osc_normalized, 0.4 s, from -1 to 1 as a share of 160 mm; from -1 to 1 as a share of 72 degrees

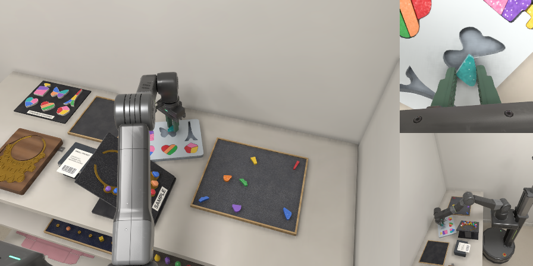R 759 170 35, 0 0 -100, 44 90 0, 26. Base. Camera -178 -249 1084, 65 21 -73, 29 -96 -2

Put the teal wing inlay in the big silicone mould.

[-0.001, -0.007, -0.004, 0.000, 0.000, 0.000, 0.61, 0.000, 0.000, 0.000]
